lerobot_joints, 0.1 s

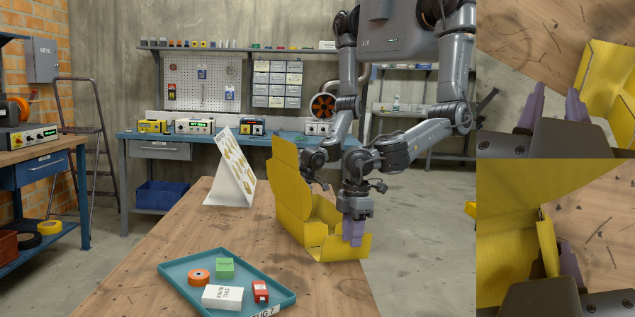R joints -1 -9 -37 63 38 -48 12, 396 -33 26, 35 -10 -93, -16 -99 5, 16. L joints 5 12 10 73 -47 -76 27, 428 350 83, 0 1 -100, -14 -99 -1, 30. Torso joints 713. Base. Camera 1067 1103 482, -37 -91 -20, -93 38 3
{"right_j1.pos": -0.8, "right_j2.pos": -8.9, "right_j3.pos": -36.6, "right_j4.pos": 63.3, "right_j5.pos": 37.5, "right_j6.pos": -47.8, "right_j7.pos": 12.1, "right_grip.pos": 17, "left_j1.pos": 5.2, "left_j2.pos": 12.2, "left_j3.pos": 10.1, "left_j4.pos": 72.7, "left_j5.pos": -47.1, "left_j6.pos": -75.6, "left_j7.pos": 26.9, "left_grip.pos": 32, "t1.pos": 713.1, "forward.pos": 0.0, "left.pos": 0.0, "turn_left.pos": 0.0}

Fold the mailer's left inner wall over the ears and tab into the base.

{"right_j1.pos": -0.9, "right_j2.pos": -8.9, "right_j3.pos": -36.9, "right_j4.pos": 62.1, "right_j5.pos": 37.3, "right_j6.pos": -45.7, "right_j7.pos": 12.9, "right_grip.pos": 14, "left_j1.pos": 4.8, "left_j2.pos": 12.3, "left_j3.pos": 7.3, "left_j4.pos": 72.9, "left_j5.pos": -47.3, "left_j6.pos": -74.6, "left_j7.pos": 29.8, "left_grip.pos": 45, "t1.pos": 711.6, "forward.pos": 0.0, "left.pos": 0.1, "turn_left.pos": 0.0}
